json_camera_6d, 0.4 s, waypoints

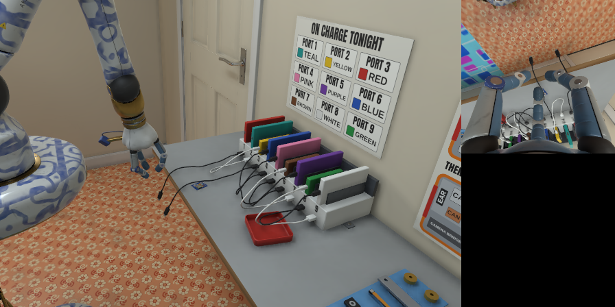R -227 43 963, 11 80 58, 35 -58 74, 27, tips 0 -22 147, 19 11 146, -19 11 147. Base. Camera 1367, 4 -88 -47
{"arm": {"position": [-0.227, 0.043, 0.963], "rotation": [-0.932, -0.123, 0.342, 0.347, -0.581, 0.736], "gripper": 0.027, "thumb": [0.000, -0.022, 0.147], "index": [0.019, 0.011, 0.146], "middle": [-0.019, 0.011, 0.147]}, "base": [0.000, 0.000, 0.000]}

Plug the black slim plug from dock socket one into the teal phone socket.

{"arm": {"position": [-0.234, -0.019, 0.997], "rotation": [-0.662, -0.432, 0.613, 0.733, -0.542, 0.410], "gripper": 0.028, "thumb": [0.000, -0.022, 0.146], "index": [0.019, 0.011, 0.146], "middle": [-0.019, 0.011, 0.147]}, "base": [0.000, 0.000, 0.000]}
